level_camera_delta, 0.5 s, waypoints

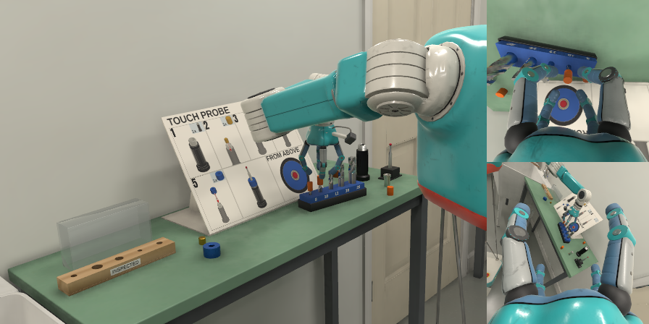R 675 184 1310, -98 17 -6, -4 14 99, 126, tips 0 -73 123, 72 0 123, 0 72 123, -72 0 123. L 176 398 1368, -4 99 11, -4 11 -99, 43, tips 0 29 123, 29 0 123, 0 -28 123, -28 0 123. Base. Camera 493, -1 26 97, 100 6 0

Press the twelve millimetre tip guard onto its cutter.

R500500500 L591475502508512509501t500500500i500500500m500499500r499500500 B500500500
